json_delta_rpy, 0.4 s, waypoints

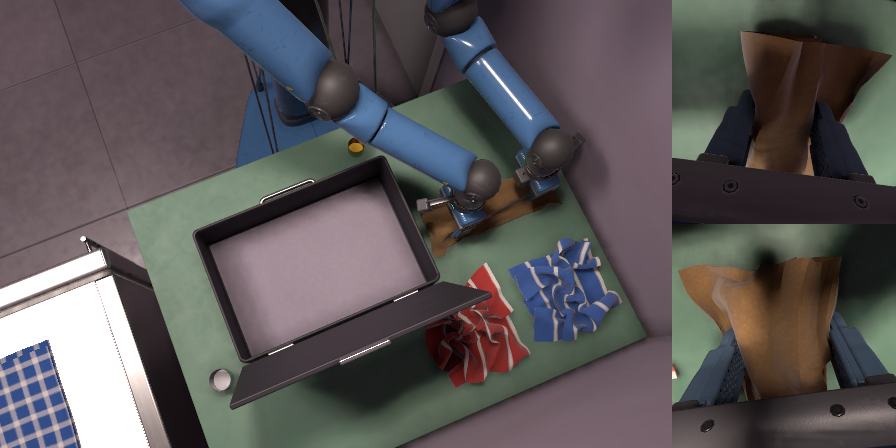R 471 139 26, 4 -8 -100, -100 -2 -4, 68. L 465 326 27, 3 9 -100, 100 2 4, 47. Base. Camera 674 -210 1339, -21 8 -97, 37 93 0

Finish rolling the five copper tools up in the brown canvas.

{"right": {"position": {"x": -0.1, "y": 0.0, "z": -8.5}, "rotation": {"roll": 0.1, "pitch": 0.1, "yaw": 0.2}, "grip": 0.65}, "left": {"position": {"x": 0.0, "y": 0.0, "z": -8.6}, "rotation": {"roll": -0.1, "pitch": -0.1, "yaw": 0.0}, "grip": 0.43}, "base": {"forward": -0.1, "left": 0.0, "turn_left": 0.0}}
